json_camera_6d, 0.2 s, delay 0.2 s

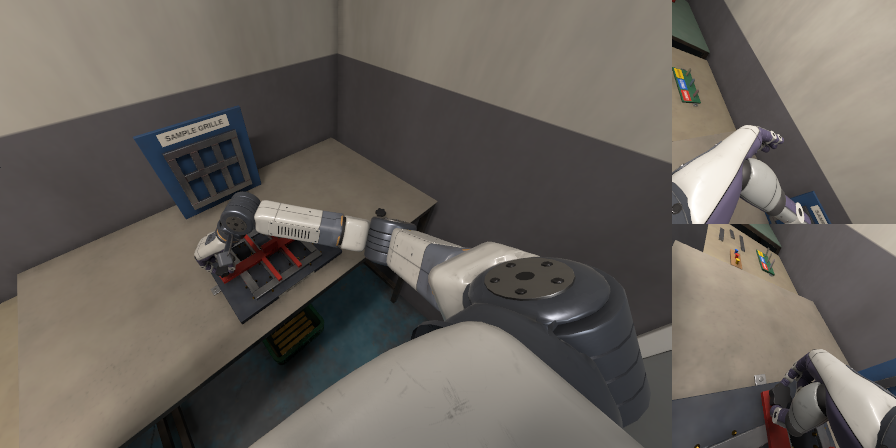R -303 122 669, 1 68 74, -100 2 -1, 15, tips 14 26 124, 15 67 125, 6 45 63, -10 43 56, -22 42 50. L -459 -49 290, -10 -67 74, 97 -22 -7, 96, tips 15 12 123, 21 -106 124, 4 -106 125, -13 -107 122, -28 -104 102. Base. Head -37 48. Camera 645, 0 -67 -74
{"right": {"position": [-0.303, 0.122, 0.669], "rotation": [0.025, 0.737, -0.676, -1.000, 0.022, -0.013], "gripper": 0.015, "thumb": [0.014, 0.026, 0.124], "index": [0.015, 0.067, 0.125], "middle": [0.006, 0.045, 0.063], "ring": [-0.010, 0.043, 0.056], "little": [-0.022, 0.042, 0.050]}, "left": {"position": [-0.459, -0.049, 0.290], "rotation": [-0.209, -0.713, -0.670, 0.973, -0.222, -0.067], "gripper": 0.096, "thumb": [0.015, 0.012, 0.123], "index": [0.021, -0.106, 0.124], "middle": [0.004, -0.106, 0.125], "ring": [-0.013, -0.107, 0.122], "little": [-0.028, -0.104, 0.102]}, "base": [0.000, 0.000, 0.000], "head": [-0.641, 0.836]}

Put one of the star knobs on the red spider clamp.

{"right": {"position": [-0.303, 0.123, 0.670], "rotation": [-0.643, 0.562, -0.521, -0.766, -0.475, 0.433], "gripper": 0.000, "thumb": [0.016, 0.042, 0.120], "index": [0.017, 0.052, 0.121], "middle": [0.006, 0.045, 0.063], "ring": [-0.010, 0.043, 0.056], "little": [-0.021, 0.041, 0.051]}, "left": {"position": [-0.459, -0.049, 0.290], "rotation": [-0.209, -0.713, -0.670, 0.973, -0.223, -0.066], "gripper": 0.096, "thumb": [0.015, 0.012, 0.123], "index": [0.021, -0.106, 0.124], "middle": [0.004, -0.106, 0.125], "ring": [-0.013, -0.107, 0.122], "little": [-0.028, -0.104, 0.102]}, "base": [0.000, 0.000, 0.001], "head": [-0.639, 0.836]}
